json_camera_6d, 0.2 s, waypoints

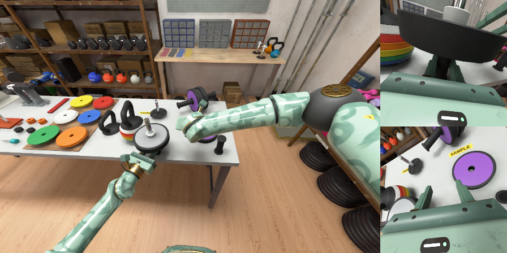R -7 -7 590, -12 -5 99, 97 20 12, 58. L -164 89 614, 39 -65 65, 92 29 -27, 29. Base. Head 4 45. Camera 548, 0 -71 -71
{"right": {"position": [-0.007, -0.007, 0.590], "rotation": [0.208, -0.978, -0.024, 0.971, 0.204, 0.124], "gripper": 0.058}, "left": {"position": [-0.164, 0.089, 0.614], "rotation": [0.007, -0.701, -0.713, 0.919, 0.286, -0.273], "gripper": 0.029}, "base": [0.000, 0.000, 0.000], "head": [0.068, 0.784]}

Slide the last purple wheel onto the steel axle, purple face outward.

{"right": {"position": [0.028, -0.019, 0.654], "rotation": [0.464, -0.885, -0.034, 0.885, 0.465, -0.013], "gripper": 0.058}, "left": {"position": [-0.164, 0.091, 0.616], "rotation": [0.014, -0.707, -0.707, 0.918, 0.289, -0.271], "gripper": 0.001}, "base": [0.000, -0.001, 0.000], "head": [0.067, 0.783]}
